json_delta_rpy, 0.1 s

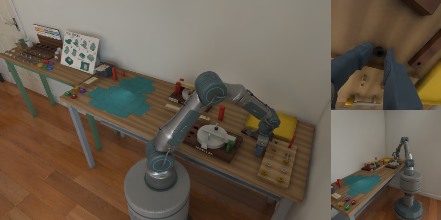R 472 -333 26, 16 5 -99, 95 26 17, 28. Base. Camera -508 -497 987, 60 50 -62, 63 -78 -2

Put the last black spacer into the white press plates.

{"arm": {"position": {"x": -0.2, "y": -0.1, "z": -3.8}}}
